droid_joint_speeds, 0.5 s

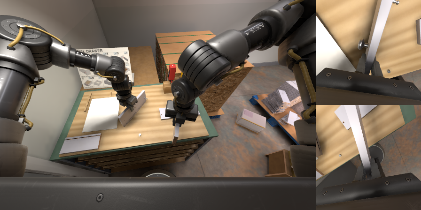R joints 114 11 -101 136 -68 12 -133, 345 -84 1101, 0 1 -100, -20 -98 0, 15. L joints 105 18 -127 102 -56 8 -38, 515 173 977, 0 0 -100, -49 -87 0, 16. Torso joints 825. Base. Head 0 52. Camera 126 0 1514, 61 0 -79, 0 -100 0

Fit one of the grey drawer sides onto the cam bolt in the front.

[0.00, 0.00, 0.00, 0.00, 0.00, 0.00, 0.00, 1.00, -0.02, -0.08, 0.00, -0.22, -0.01, 0.11, -0.81, 1.00, 0.000, 0.000, 0.000, 0.000, 0.00, 0.00]
